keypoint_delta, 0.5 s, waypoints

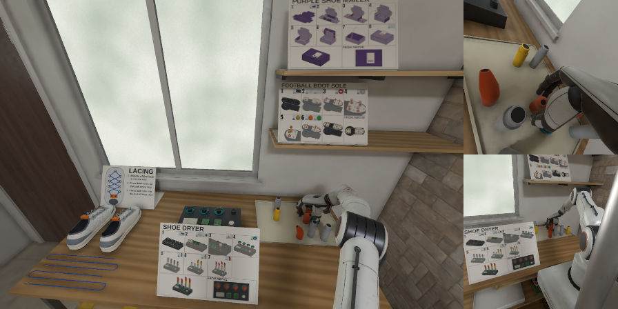R 453 806 727, 0 100 -1, -56 1 83, 55, tips 22 30 176, 33 106 178, 9 106 177, -14 57 92, -31 55 84. Base. Camera 854, 0 46 89, 100 0 0

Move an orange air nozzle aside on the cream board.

R499505501499500507504499499t500499500i500498500m500497501r500500501l500500501 B500500500
